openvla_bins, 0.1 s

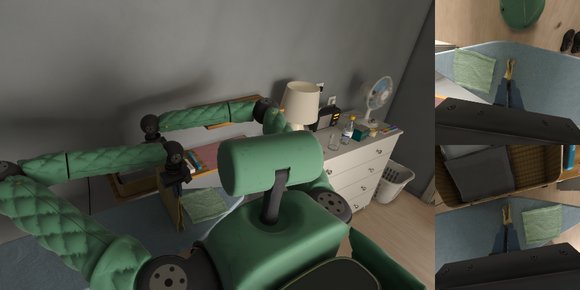R -283 84 1313, 1 83 56, 87 -29 41, 4. L -161 200 1136, 2 83 56, -87 30 -40, 6. Base. Camera 975, 4 -85 -53

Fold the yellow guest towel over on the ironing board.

123 132 127 130 131 124 4 123 132 127 131 131 124 17 128 128 128
